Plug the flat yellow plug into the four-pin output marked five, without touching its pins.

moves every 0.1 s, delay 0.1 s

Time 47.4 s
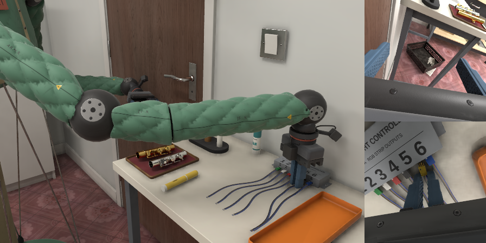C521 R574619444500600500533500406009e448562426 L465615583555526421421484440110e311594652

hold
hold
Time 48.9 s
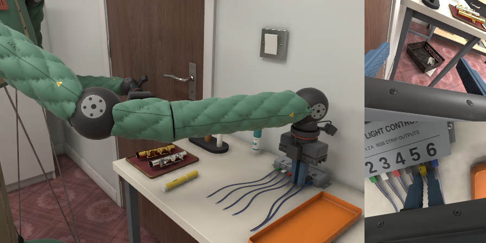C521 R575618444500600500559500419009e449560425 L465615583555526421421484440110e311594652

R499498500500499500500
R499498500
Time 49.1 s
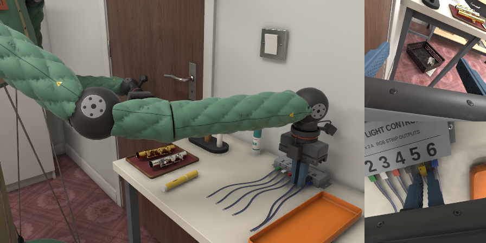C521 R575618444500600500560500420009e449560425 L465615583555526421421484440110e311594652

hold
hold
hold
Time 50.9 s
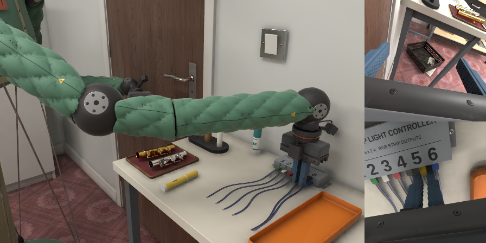C521 R576618445500600501560501420009e450558426 L465615583555526421421484440110e311594652

R502498502
hold
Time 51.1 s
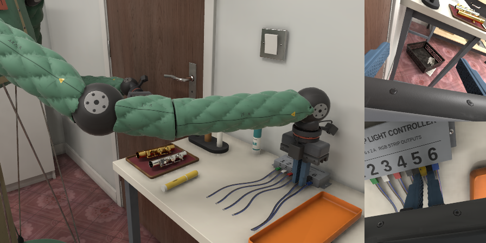C521 R576618445500600500560501420009e450558427 L465615583555526421421484440110e311594652

R503498502
R503498503
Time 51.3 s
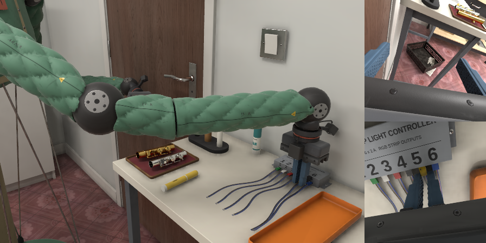C521 R576618445499600500560501420009e451558427 L465615583555526421421484440110e311594652

R504498503
hold
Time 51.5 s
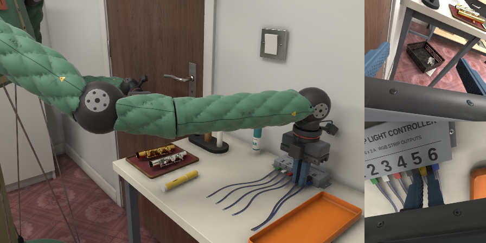C521 R576618445499600500560501420009e451557427 L465615583555526421421484440110e311594652

R504498503
R504498503
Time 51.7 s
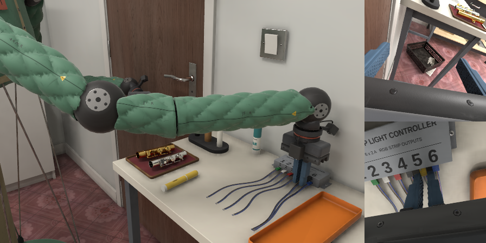C521 R576618445499600500560501420009e451557428 L465615583555526421421484440110e311594652

hold
R504498503
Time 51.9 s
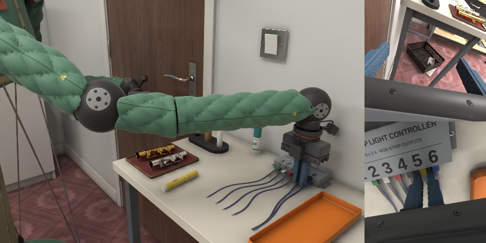C521 R576618445499600500560501420009e451557428 L465615583555526421421484440110e311594652

hold
hold
hold
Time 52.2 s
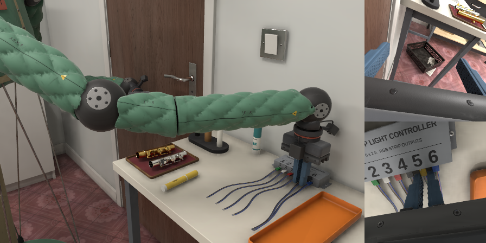C521 R576618445499600500560501420009e452556428 L465615583555526421421484440110e311594652

hold
R503497504501499498500
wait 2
R504497505501499497500
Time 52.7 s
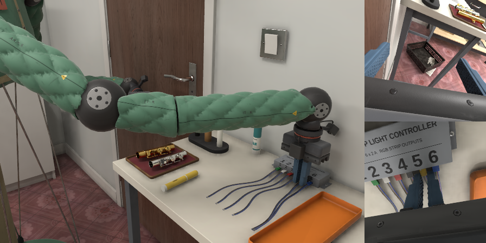C521 R576618445498600500560501420009e452556428 L465615583555526421421484440110e311594652

hold
hold
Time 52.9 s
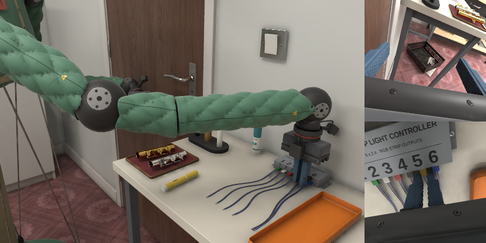C521 R576618445499600499561501420009e452557428 L465615583555526421421484440110e311594652

hold
R498498500501500499500
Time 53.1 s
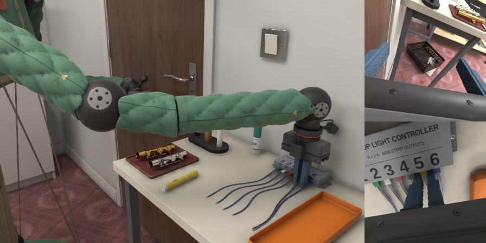C521 R577618446499600499561500421009e452556428 L465615583555526421421484440110e311594652

hold
hold
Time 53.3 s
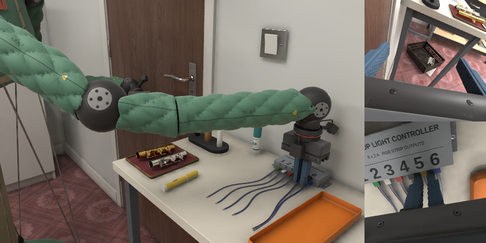C521 R577618446499600500561500421009e451557428 L465615583555526421421484440110e311594652

hold
R499498501
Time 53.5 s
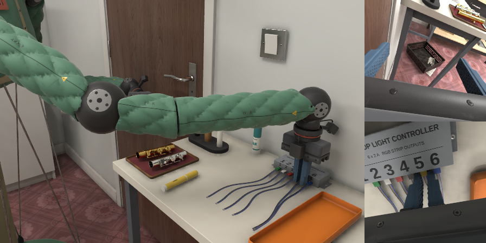C521 R577618446500600500561500421009e451557428 L465615584555526421421484440110e311594652

hold
R499497500501500499500
R498497500
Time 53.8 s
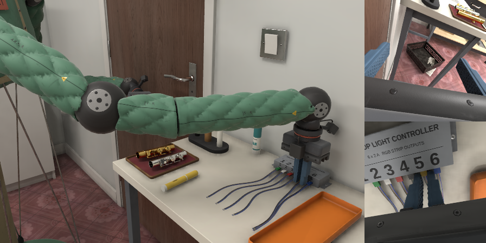C521 R577618446500600500561500421009e451557428 L465615583555526421421484440110e311594652

R498497499
R497498499
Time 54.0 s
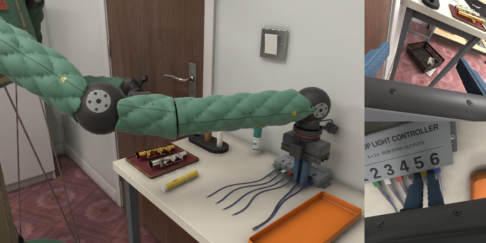C521 R577618446500600500561500421009e451558427 L465615583555526421421484440110e311594652

hold
hold
